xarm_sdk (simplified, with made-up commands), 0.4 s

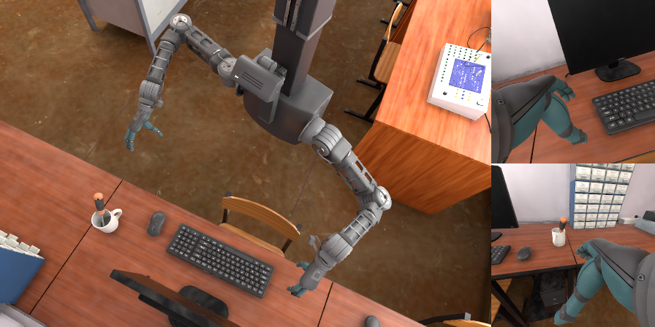R 477 -352 141, 21 49 -85, 97 -23 10, 96, tips 15 -22 117, 21 116 118, 4 116 120, -12 117 116. L 504 474 142, 15 -31 -94, -94 -34 -4, 78, tips 15 0 124, 24 -93 125, 7 -94 125, -10 -40 66. Camera 740 362 1388, -34 -24 -91, -64 76 4
right.set_servo_cartesian([476.5, -351.6, 141.0, 173.1, -31.6, 80.1])
right.set_gripper_position(850)
right.move_thumb(14.6, -22.2, 117.4)
right.move_index(20.9, 116.1, 118.1)
right.move_middle(3.7, 116.2, 119.7)
right.move_ring(-12.3, 117.3, 115.5)
left.set_servo_cartesian([503.6, 474.3, 142.0, -177.3, -20.0, -71.2])
left.set_gripper_position(695)
left.move_thumb(14.6, 0.1, 124.3)
left.move_index(24.1, -93.2, 125.3)
left.move_middle(6.7, -93.6, 125.1)
left.move_ring(-9.8, -40.3, 65.9)

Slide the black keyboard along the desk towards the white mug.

finish()
